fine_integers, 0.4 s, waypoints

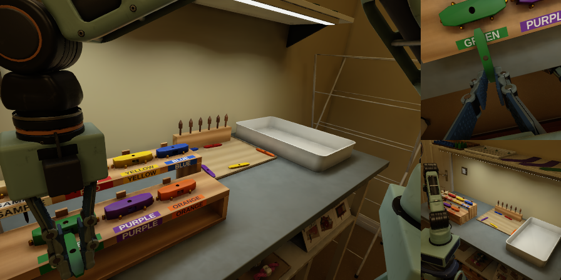R 494 378 129, -3 1 -100, -35 -94 0, 15. Base. Camera 224 499 409, 46 -81 -36, -85 -52 7
49356,37813,12925,-30863,5609,445,1491,0,0,0

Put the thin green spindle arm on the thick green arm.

49959,37480,12517,-30936,5622,159,27,1,-1,0
